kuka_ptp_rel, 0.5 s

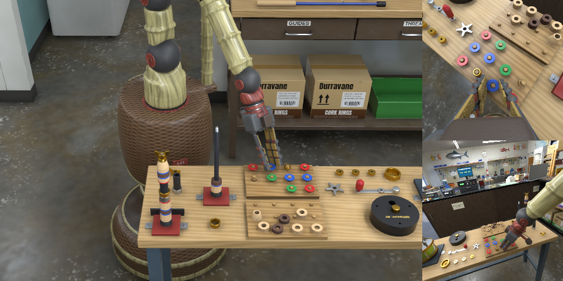R joints -22 -6 42 106 -4 11 5, 543 205 40, 42 15 -90, 35 -94 0, 30. Torso joints 52. Base. Camera 1798 -462 1153, -76 28 -59, 34 94 0

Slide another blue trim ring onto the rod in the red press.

PTP_REL {A1 1.89, A2 -3.71, A3 -3.91, A4 1.08, A5 3.28, A6 6.21, A7 -3.46}
GRIP(22.3)
